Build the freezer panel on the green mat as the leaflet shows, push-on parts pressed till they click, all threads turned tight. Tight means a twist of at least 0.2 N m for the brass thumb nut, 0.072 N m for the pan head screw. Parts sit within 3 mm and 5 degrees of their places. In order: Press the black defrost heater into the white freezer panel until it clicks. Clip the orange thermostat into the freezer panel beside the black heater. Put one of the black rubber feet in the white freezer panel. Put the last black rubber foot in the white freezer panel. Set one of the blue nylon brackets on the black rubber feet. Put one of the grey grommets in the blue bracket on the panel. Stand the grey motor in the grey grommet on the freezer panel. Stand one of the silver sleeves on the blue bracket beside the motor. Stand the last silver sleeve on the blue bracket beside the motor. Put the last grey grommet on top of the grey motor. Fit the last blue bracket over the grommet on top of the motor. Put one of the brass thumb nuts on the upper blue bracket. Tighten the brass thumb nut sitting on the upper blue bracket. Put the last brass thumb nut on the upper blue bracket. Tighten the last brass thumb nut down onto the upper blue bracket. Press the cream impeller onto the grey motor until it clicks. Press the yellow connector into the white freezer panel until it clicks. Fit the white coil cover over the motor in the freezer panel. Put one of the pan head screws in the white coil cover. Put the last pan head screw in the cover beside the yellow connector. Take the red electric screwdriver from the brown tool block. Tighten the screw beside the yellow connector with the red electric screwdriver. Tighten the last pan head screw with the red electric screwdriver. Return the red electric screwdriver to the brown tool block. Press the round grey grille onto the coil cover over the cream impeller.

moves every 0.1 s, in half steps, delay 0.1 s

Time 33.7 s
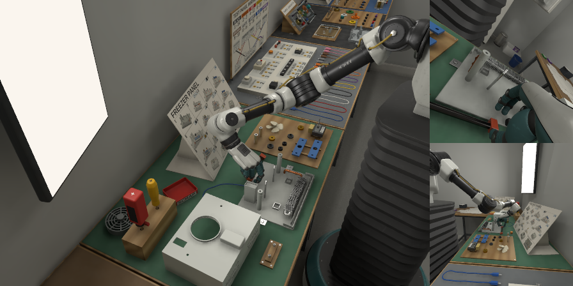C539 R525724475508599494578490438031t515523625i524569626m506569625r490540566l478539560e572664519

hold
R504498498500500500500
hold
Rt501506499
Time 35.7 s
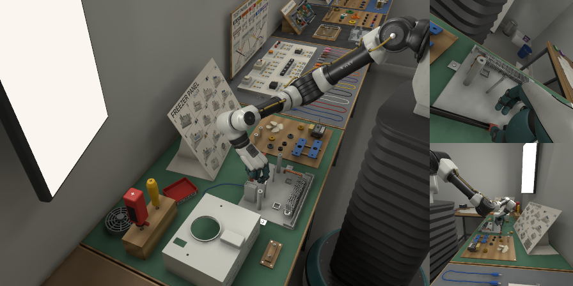C539 R528722474497600502578504438029t515525624i524569626m506569625r490540566l478539560e576666524

hold
hold
hold
R504498498502500504500
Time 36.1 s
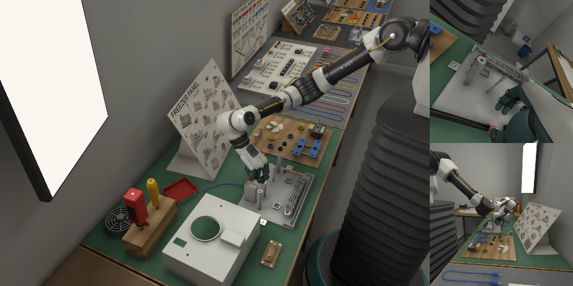C539 R528722474497600502578504438031t515524625i524569626m506569625r490540566l478539560e576666524

R508496496504500505500
R511496495505500506500
R511496495505500506500
R511498495504500505500
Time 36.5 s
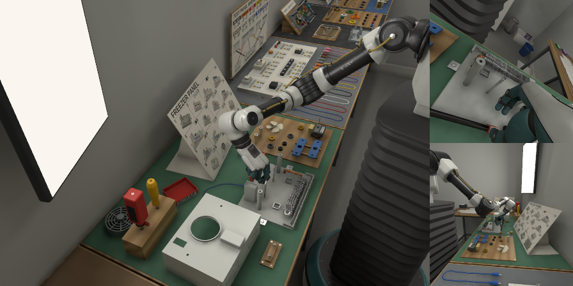C539 R529721473494600505578508438030t515524625i524569626m506569625r490540566l478539560e577667525

R508498496502500504500
hold
hold
hold
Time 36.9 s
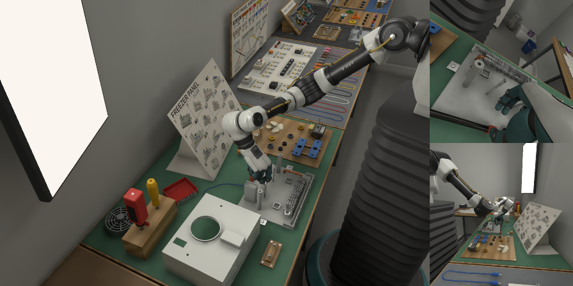C539 R530721473492599506578510438030t515524625i524569626m506569625r490540566l478539560e578668525

R504498498
R507498497
hold
hold
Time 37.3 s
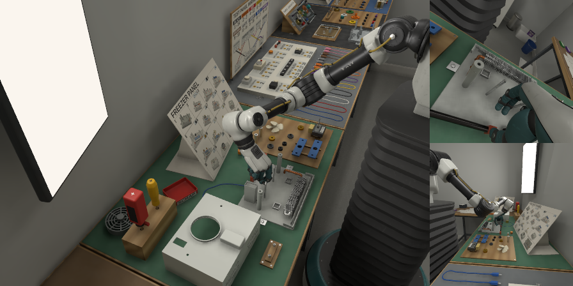C539 R530721473492599506578510438031t515524625i524569626m506569625r490540566l478539560e578668525

R503496499t500501499
hold
R503494499
hold
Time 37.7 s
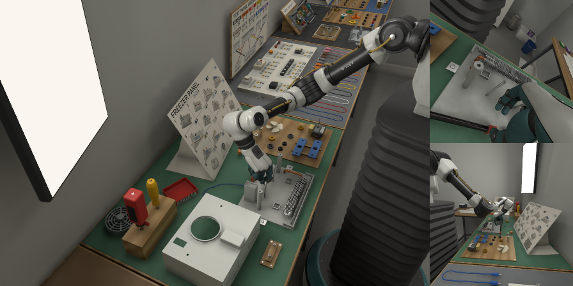C539 R530721473492599506578510438030t515525624i524569626m506569625r490540566l478539560e578668526

R503492499
R503490499t500500501
R501484498
R501480498
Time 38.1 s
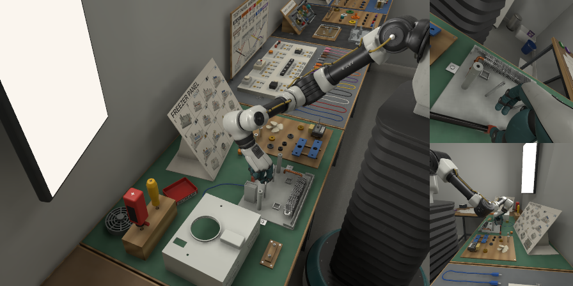C539 R530720473492599506578510438030t515525624i524569626m506569625r490540566l478539560e578668526

R500482500
hold
R503496499
hold
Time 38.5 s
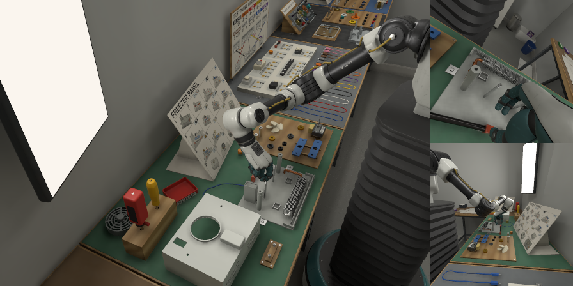C539 R530718473492599506578510438030t515525625i524569626m506569625r490540566l478539560e578667527

hold
R497480501502514501500t500504500i500495500m500495500
R490464500502528501500
R476458503502544501500t500502500i500499500m500499500
R467468502499552502500t500510498i500496499m500497499r500500499l500500499
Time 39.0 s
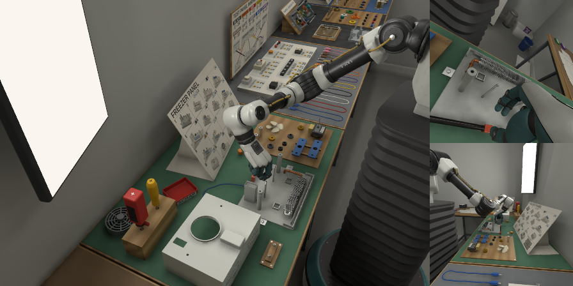C539 R529714473492599508570511430022t515528625i524565626m506565625r490540566l478539560e576663531

R466480501499556502500t500501500i500499500m500499500r499500500l501500500
R471488500500556500500
R478492500500556500500
R484492499500558500500
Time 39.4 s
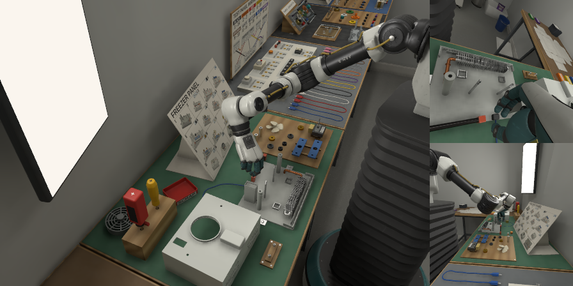C539 R523711473496599510541511409019t515530624i524564626m506564625r490540566l479539560e575659538

R484492499501558503500
R484494499499558502500
R483496500499556502500
R484498501500556500500
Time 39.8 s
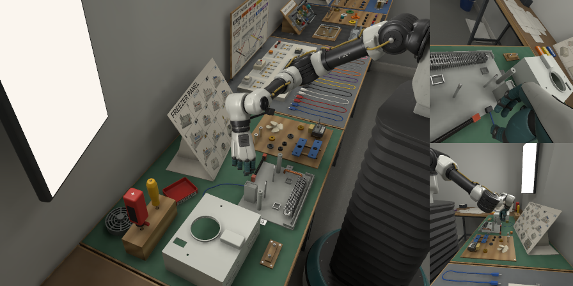C539 R519710473499599511504511401020t515530625i524564626m506564625r490540566l479539560e577655544

R486500503502556501500
R486502503502558501500
R488504504500558500500
R491504503500558500500
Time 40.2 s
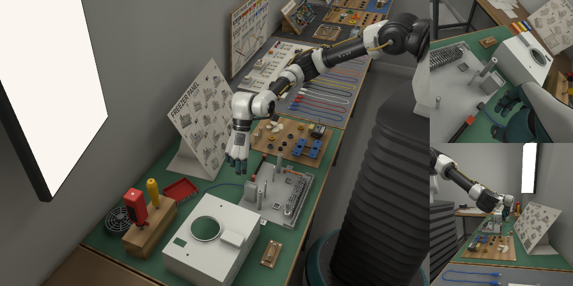C539 R516711474503599512467512406020t515529625i524564626m506564625r490540566l479539560e579656547

R493502503500556500500
R497500501502554501500
R500498500500536500500
R501498498500516500500
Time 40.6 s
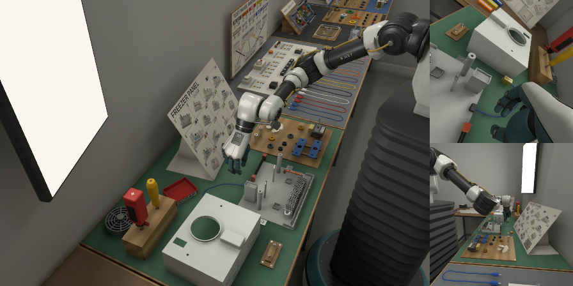C539 R515712475507599510436512424020t515529625i524564626m506564625r490540566l479539560e582660546

hold
R501498498
hold
B496502496
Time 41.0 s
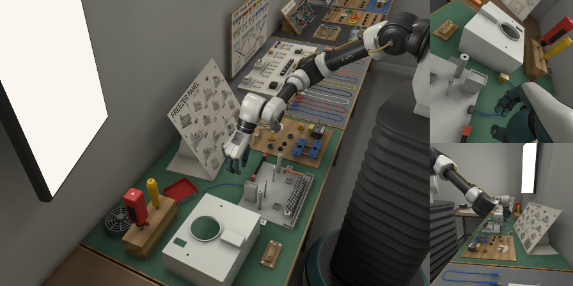C539 R515712475508599509434512426020t515529625i524564626m506564625r490540566l479539560e583660546

B486507484
B472514467
B460521451
B452526442
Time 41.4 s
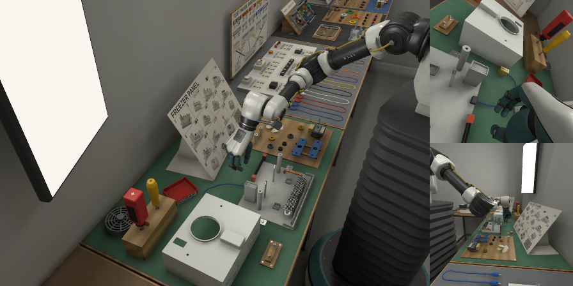C539 R521713486509599509429513430020t515530625i524564626m506564625r490540566l479539560e599659558

B449527440
B453525445
B463519456
B477512472
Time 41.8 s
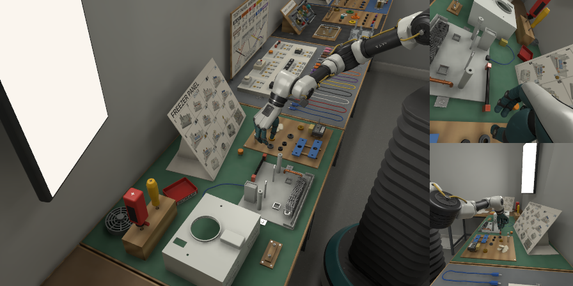C539 R549711518509599507419511442020t515529625i524564626m506564625r490540566l479539560e632660573

hold
hold
hold
hold
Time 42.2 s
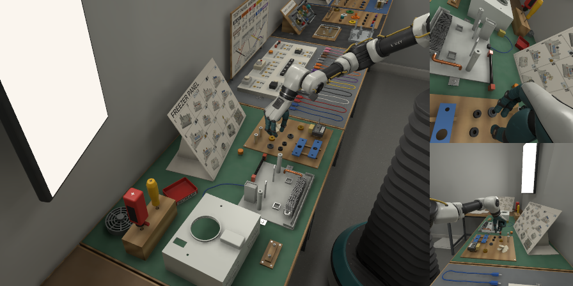C539 R552712522510599507417512445020t515529625i524564626m506564625r490540566l479539560e636661574

hold
hold
hold
hold
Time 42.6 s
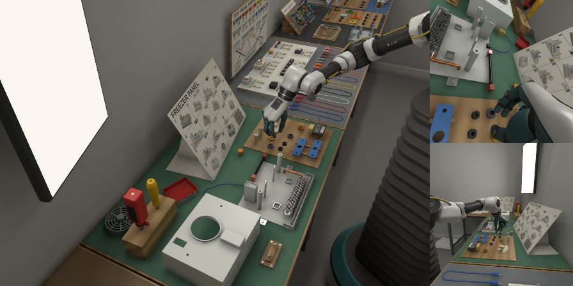C539 R553712523510599507417512445020t515529625i524564626m506564625r490540566l479539560e636660575

hold
hold
hold
R497496490500520500500
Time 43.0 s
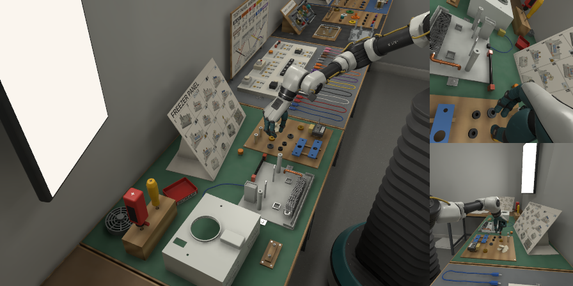C539 R552712523510599507417512445020t515529625i524564626m506564625r490540566l479539560e636660575

R490496479500540500500
R475498457500554500500
R461498437503556499500
R450498416501556498500
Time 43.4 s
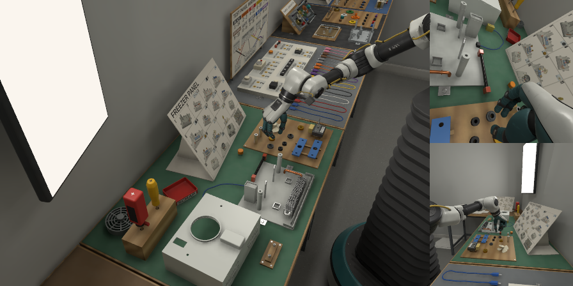C539 R550712518511599504406512468020t515529625i524564626m506564625r490540566l479539560e636673559

R443498405501556498500
R442498402500556500500
R447496406503556499500
R458498423502556501500
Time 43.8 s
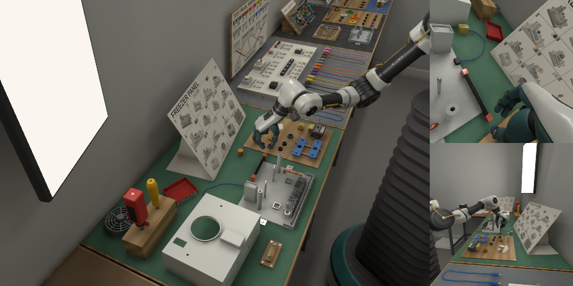C539 R539712501513599498401514503020t515529625i524564626m506564625r490540566l479539560e629679525

R468504442502554501500
R482518468502544501500
R493526485502532501500
R499522496
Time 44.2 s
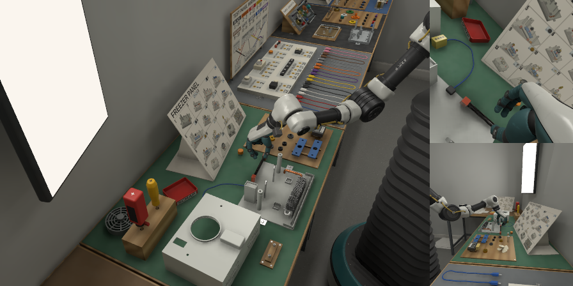C539 R533714491513599495407514535020t515529625i524564626m506564625r490540566l479539560e625675510

R503508499500506500500
hold
hold
hold
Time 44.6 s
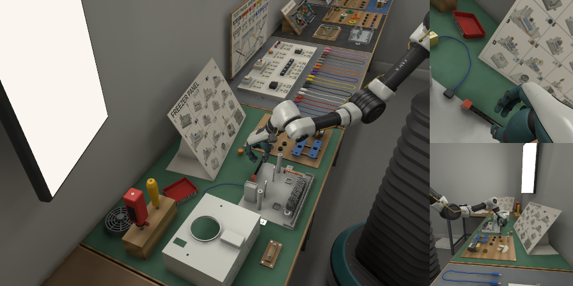C539 R533717490513599494409514539020t515529625i524564626m506564625r490540566l479539560e625675509

hold
hold
hold
R504496501
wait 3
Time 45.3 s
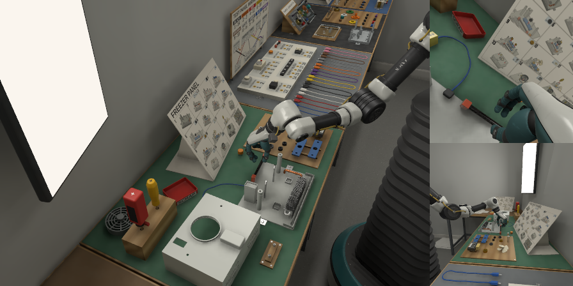C539 R533717491513599494409514539020t515529625i524564626m506564625r490540566l479539560e625675509

R501518496
R501536496499500502500
R504544495
R503534499
R503518499
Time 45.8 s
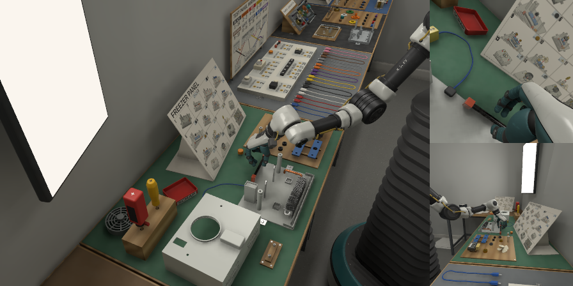C539 R533723490513599494409514539020t515529625i524564626m506564625r490540566l479539560e626676509

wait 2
R504496499
hold
Rt500505500i500494500m500495500
hold
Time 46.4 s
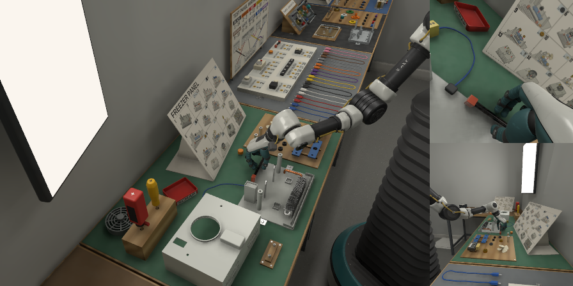C539 R533725490512599494409514539020t515529625i524564626m506564625r490540566l479539560e627676509

Rt500506500i500494500m500495500
Rt500505500i500494500m500495500
Rt500505500i500494500m500495500
Rt500501500i500499500m500495500
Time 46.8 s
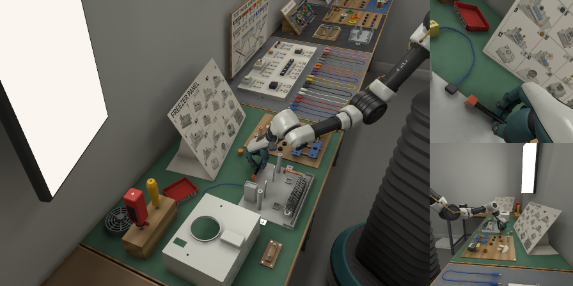C539 R533725490512599494409514539008t515535625i524557626m506558626r490540566l479539560e627676509

Rt500505498i499497498m500499499
R503498499t501510497i499496498m500498498r500500498l500500498
Rr500500497
Ri499495499m500497499l501500497
